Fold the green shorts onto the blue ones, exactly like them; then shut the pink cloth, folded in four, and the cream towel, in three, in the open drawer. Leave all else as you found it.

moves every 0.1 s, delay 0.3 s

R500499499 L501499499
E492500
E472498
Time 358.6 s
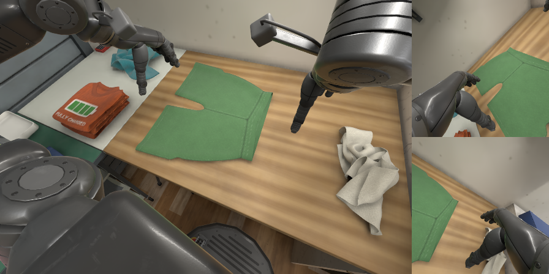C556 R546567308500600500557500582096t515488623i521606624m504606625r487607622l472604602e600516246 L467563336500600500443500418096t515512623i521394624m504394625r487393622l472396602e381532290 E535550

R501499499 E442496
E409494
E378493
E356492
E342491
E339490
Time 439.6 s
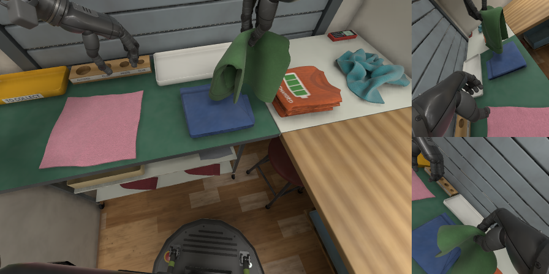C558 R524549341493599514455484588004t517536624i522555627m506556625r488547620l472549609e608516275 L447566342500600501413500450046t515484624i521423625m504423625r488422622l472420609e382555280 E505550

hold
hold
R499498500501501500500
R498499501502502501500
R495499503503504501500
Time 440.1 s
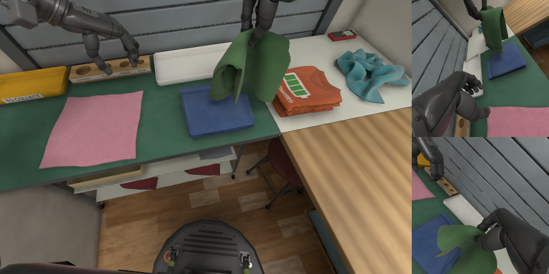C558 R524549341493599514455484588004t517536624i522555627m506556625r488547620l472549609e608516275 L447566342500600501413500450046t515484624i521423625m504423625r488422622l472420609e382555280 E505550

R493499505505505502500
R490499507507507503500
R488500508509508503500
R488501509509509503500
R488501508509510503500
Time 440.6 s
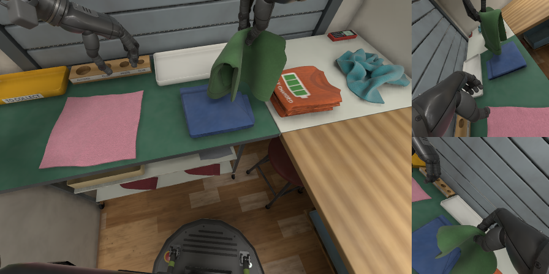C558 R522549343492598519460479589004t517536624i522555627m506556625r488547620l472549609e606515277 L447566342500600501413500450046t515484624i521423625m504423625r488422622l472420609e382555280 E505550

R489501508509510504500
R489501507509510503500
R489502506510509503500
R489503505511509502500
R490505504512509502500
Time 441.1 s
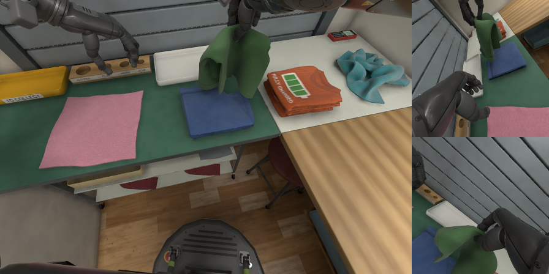C558 R516550349491593536477463590004t516537624i522555627m506556626r488547620l472549609e601515281 L447566342500600501413500450046t515484624i521423625m504423625r488422622l472420609e382555280 E505550

R491506504513509502500
R491509503514508502500
R491510502514508501500
R492510501512507501500
R494508501510506501500
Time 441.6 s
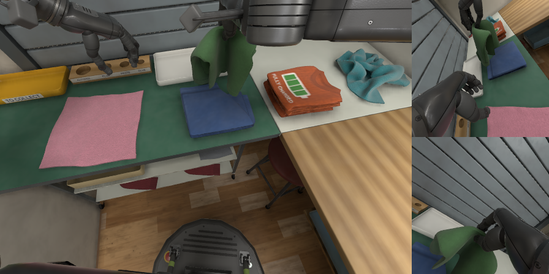C558 R511553352495584554491446583004t516537624i522555627m507557626r488547620l472549609e593518287 L447566342500600501413500450046t515484624i521423625m504423625r488422622l472420609e382555280 E505550

R497505500507504501500
R498503500505503501500
hold
R500500499
hold
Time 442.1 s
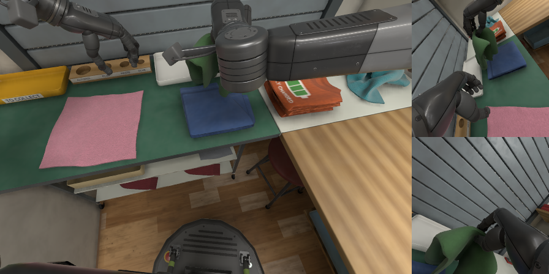C558 R508556353499575566498434575004t516537624i522555627m507557626r488547620l472549609e587522291 L447567342500600501413500450046t515484624i521423625m504423625r488422622l472420609e382555280 E505550

hold
hold
hold
R502499499
hold
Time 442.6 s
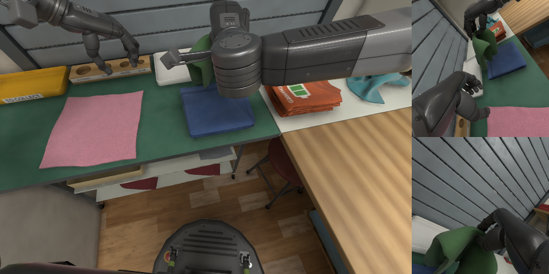C558 R508557353499575567499433575004t516537624i522555627m507557626r488547620l472549609e586522292 L447566342500600501413500450046t515484624i521423625m504423625r488422622l472420609e382555280 E505550

hold
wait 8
R501498499500500500500
R501497500498500500500
R501495501495500500500
R500493502492500500500
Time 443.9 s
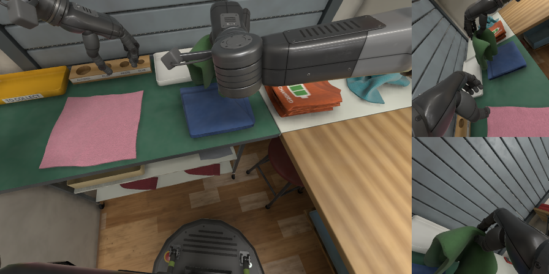C558 R508557354499575567499433575004t516537624i522555627m507557626r488547620l472549609e586522292 L447566342500600501413500450046t515484624i521423625m504423625r488422622l472420609e382555280 E505550

R500492503489500500500
R500492504487500500500
R500492504486500500500
R499492504486500500500
R499491504486500500500
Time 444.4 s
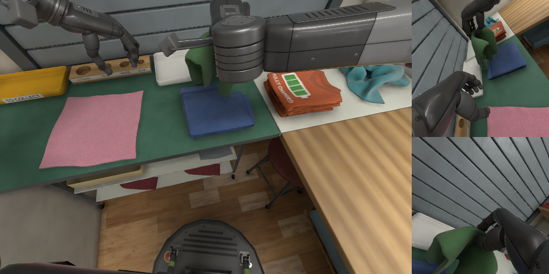C558 R508555355499583555499445583004t516537624i522555627m507557626r488547620l472549609e586520291 L447566342500600501413500450046t515484624i521423625m504423625r488422622l472420609e382555280 E505550

R499492504486500500500
R500494504486500500500
R501495504486500500500
R500495504485500499500
R500496504485500499500
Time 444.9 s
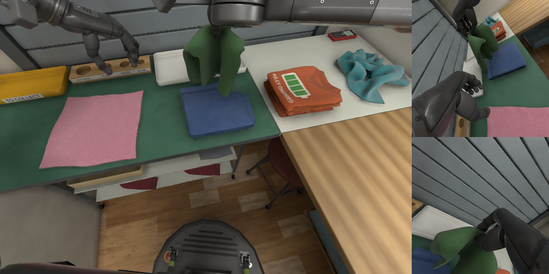C558 R507553356500593537499463593004t516537624i522555627m507557626r488547620l472549609e584516291 L447566342500600501413500450046t515484624i521423625m504423625r488422622l472420609e382555280 E505550

R500497504484500500500
R501498504483500500500
R501498504483500500500
R500498504483500500500
R500499504483500500500
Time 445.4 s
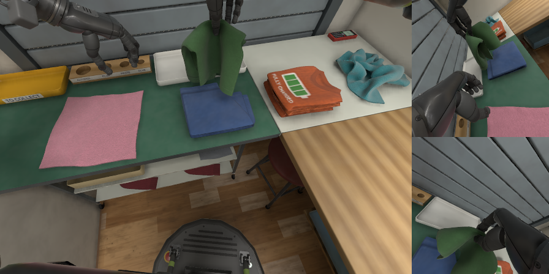C558 R507552358500600509499491600004t516537624i522554627m506556625r488546620l472549609e578515292 L447566342500600501413500450046t515484624i521423625m504423625r488422622l472420609e382555280 E505550

R500499504482500500500
R500499503482500500500
R501499503482500500500
R501499503483500499500
R501499503483500499500
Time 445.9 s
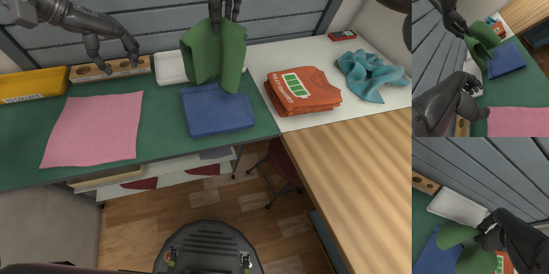C558 R506552359500599483499517599004t516536624i522554627m506556625r488546620l472549609e567516295 L448566342500600501413500450046t515484624i521423625m504423625r488422622l472420609e382555279 E505550

R500499503485500500500
R501499502487500500500
R501499501491500500500
R502500499494500500500
hold
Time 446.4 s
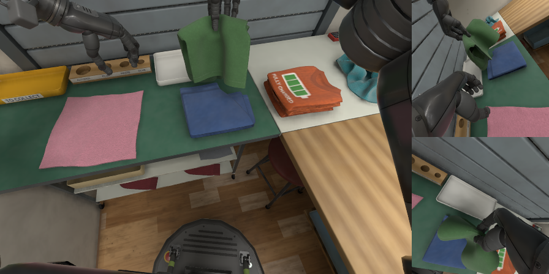C558 R506552360501590457499543590004t516536624i522554627m506556625r488546620l472549609e547518296 L448566342500600501413500450046t515484624i521423625m504423625r488422622l472420609e382555279 E505550

R503499497
hold
hold
hold
R501499497
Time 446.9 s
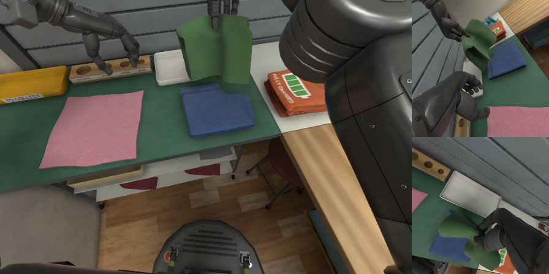C558 R506552361501587450498550587004t516536624i522554627m506555625r488546620l472549609e536519294 L448566342500600501413500450046t515484624i521423625m504423625r488422622l472420609e383555280 E505550

hold
hold
hold
hold
hold
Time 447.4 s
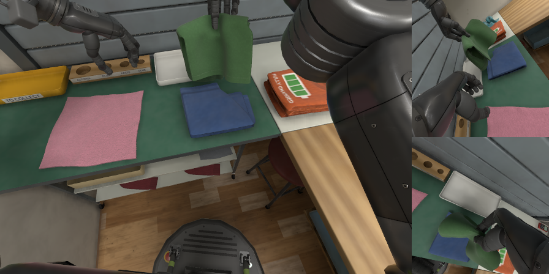C558 R506552361501587451499549587004t516536624i522554627m506555625r488546620l472549609e536519294 L448566342500600501413500450046t515484624i521423625m504423625r488422622l472420609e383555279 E505550

hold
hold
hold
hold
hold
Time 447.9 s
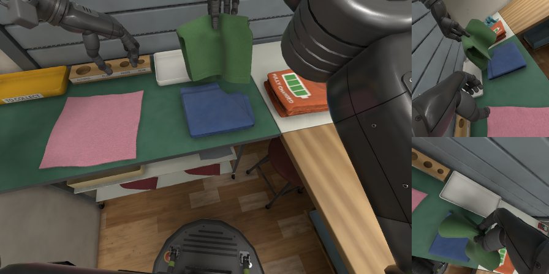C558 R506552361501587451499549587004t516536624i522554627m506555625r488546620l472549609e536519294 L448566342500600501413500450046t515484624i521423625m504423625r488422622l472420609e382555279 E505550

hold
hold
hold
R501500498
R501502498501499500500e504502502
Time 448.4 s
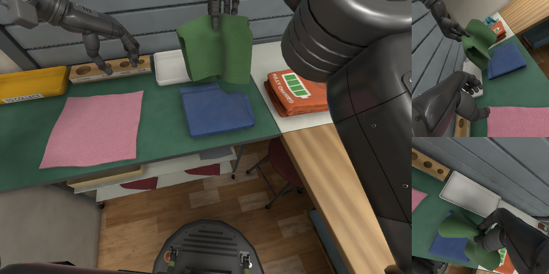C558 R506552361501587451499549587004t516536624i522554627m506555625r488546620l472549609e536519294 L448566342500600501413500450046t515484624i521423625m504423625r488422622l472420609e382555279 E505550

R500505500502498500500e514503503
R500507501503498500500
R500511502504497500500
R499512502505496501500
R500514503506495501500
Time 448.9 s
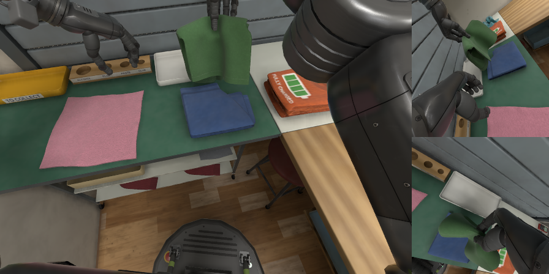C558 R506553362502588452497548588004t516536624i522554627m506555625r488546620l472549609e540520295 L448567342500600501413500450046t515484624i521423625m504423625r488422622l472420609e383555280 E505550

R501515503506496501500
R502516503506496501500
R502516503505495501500
R503515502505495501500
R504515501504495501500
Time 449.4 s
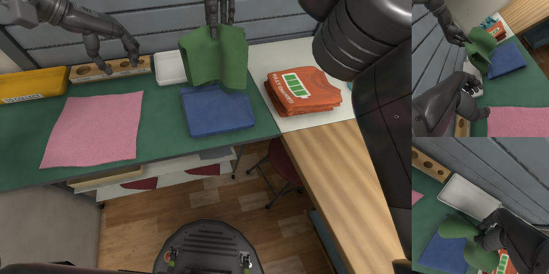C558 R505561364504592461491539591004t516536624i522554627m506555625r488546620l472549609e551523297 L448566342500600501413500450046t515484624i521423625m504423625r488422622l472420609e382555279 E505550

R506515499505495501500
R506515497505495501500
R506513496505496501500
R505509495504497501500
R505506496502498501500
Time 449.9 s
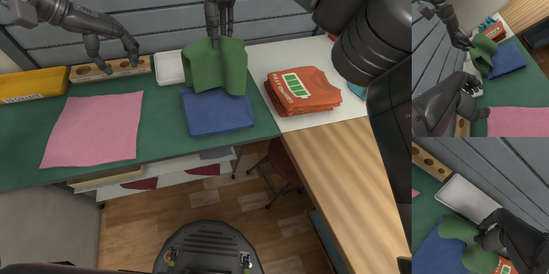C558 R507569365506595469482532593004t516536624i522554627m506556625r488546620l472549609e561527298 L448567342500600501413500450046t515484624i521423625m504423625r488422622l472420609e382555279 E505550

R503504496501498501500
hold
R501500498501499500500
hold
hold
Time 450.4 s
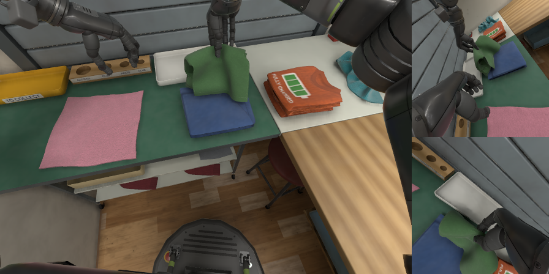C558 R509573364506596472478528594004t516537624i522554627m506556625r488546620l472549609e567529298 L448567342500600501413500450046t515484624i521423625m504423625r488422622l472420609e382555279 E505550

hold
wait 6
R501499497
R502500495501500500500
R503501491503500500500
R503502487505501501500
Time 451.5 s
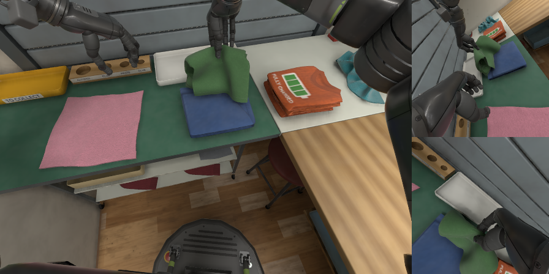C558 R509573364506596473478528594004t516537624i522554627m506556625r488546620l472549609e567529298 L448567342500600501413500450046t515484624i521423625m504423625r488422622l472420609e382555279 E505550

R503504483506501502500
R504505481507501502500
R504507480507500502500
R504507480507501502500
R503508480507502502500
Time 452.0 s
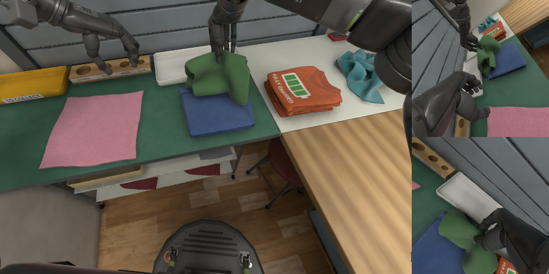C558 R510575359504598481479520596004t516537624i522555627m506556625r488546620l472549609e576529297 L448566342500600501413500450046t515484624i521423625m504423625r488422622l472420609e382555279 E505550

R503509480508502502500
R503510481508502501500
R503510482508502501500
R503510483508503501500
R503511482508503502500
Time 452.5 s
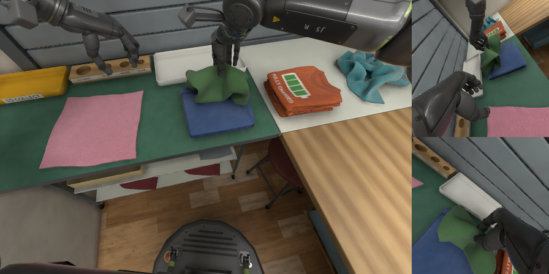C558 R510580350501600493481507598003t516537624i522555627m506556625r488546620l472549609e586530294 L447567342500600501413500450046t515484624i521423625m504423625r488422622l472420609e382555280 E505550

R502511483508503502500
R502511483508503501500
R503511483508504501500
R503511483508504501500
R503512483508504501500
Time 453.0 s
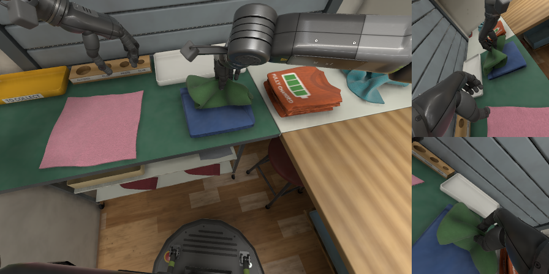C558 R511585343499600506486494599003t516537624i522555627m507556625r488546620l472549609e591532292 L447567342500600501413500450046t515484624i521423625m504423625r488422622l472420609e382555280 E505550

R503511484508504500500
R503510486508504500500e500504501
R502508488506503500500
R502506491504502501500
R502503494503501501500
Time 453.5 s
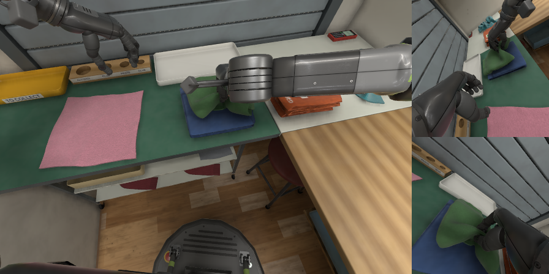C558 R512591336499598521493479598003t516537624i522555627m507556626r488547620l472549609e593535292 L447567342500600501413500450046t515484624i521423625m504423625r488422622l472420609e382555280 E505550

R502501497
hold
hold
hold
hold
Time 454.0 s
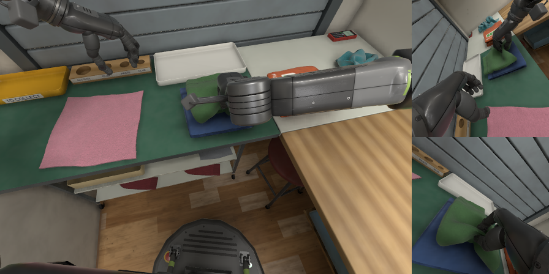C558 R513593334498597524494476597003t516537624i522555627m507557626r488547620l472549609e593537292 L447567342500600501413500450046t515484624i521423625m504423625r488422622l472420609e382555280 E505550

hold
R500500498501501500500
R500501497
R499503495502501500500
R500505494503501500500
R499507492504501500500
R499509491504501500500
R498509491505501500500
R498509490506501500500
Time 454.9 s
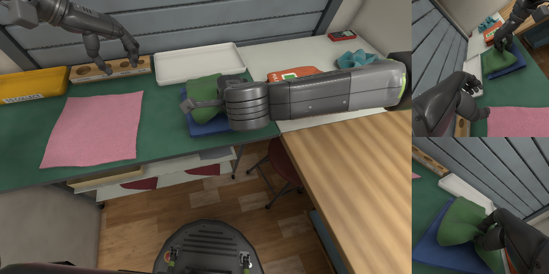C558 R512594333499596527496473596003t516537624i522555627m507557626r488547620l472549609e592538293 L447567342500600501413500450046t515484624i521423625m504423625r488422622l472420609e382555280 E505550

R499509490505500500500
R499510491504500500500
R499510493502500500500
R500510494501500500500
R500510494
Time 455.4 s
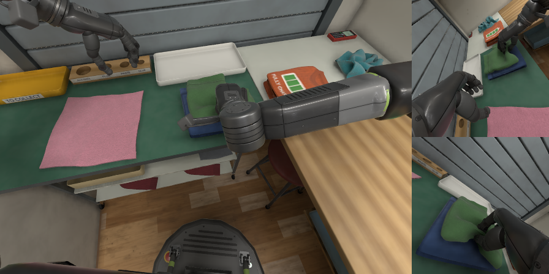C558 R511596331499593536497464593004t516538624i522557627m507557626r488547620l472549609e590541294 L447567342500600501413500450046t515484624i521423625m504423625r488422622l472420609e382555280 E505550

hold
hold
hold
hold
hold
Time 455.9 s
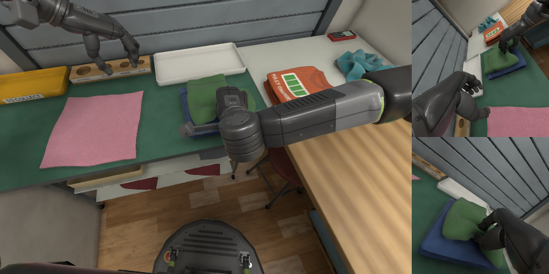C558 R511597330499592540498460592004t516539624i522558628m507558626r488548621l472549609e589542294 L447567342500600501413500450046t515484624i521423625m504423625r488422622l472420609e382555280 E505550

hold
R500506496
R500503496
R500500496
R500497496
hold
R500498497
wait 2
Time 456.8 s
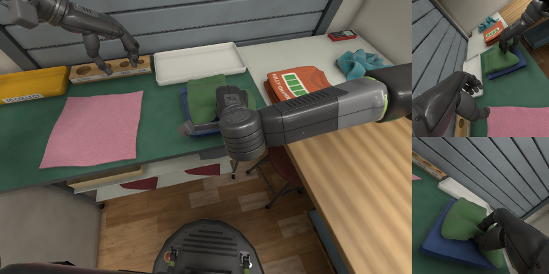C558 R511596329499592538498462592004t516539624i522557627m507558626r488547620l472549609e589541294 L447567342500600501413500450046t515484624i521423625m504423625r488422622l472420609e382555280 E505550

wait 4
R500499499500499500500
R499497499499497500500
R499496498499496500500
R498495497498494500500
R497495497498494500500
